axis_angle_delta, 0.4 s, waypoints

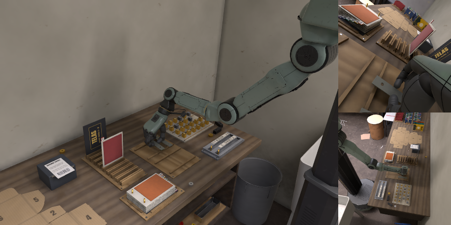R 634 239 20, 0 -1 -100, -10 99 -1, 8, tips 22 36 129, 24 73 130, 8 52 81, -13 49 73. Base. Camera -426 928 899, 71 -51 -48, -57 -82 3

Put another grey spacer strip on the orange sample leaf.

position: -6.6 5.3 1.6; rotation: -0.61 0.02 0.80 1.7; gripper: 0.0; thumb: 0.0 0.4 -0.1; index: 0.0 -0.4 -0.2; middle: 0.0 0.1 -0.1; ring: 0.0 0.1 -0.2
base: 0.0 0.0 0.0
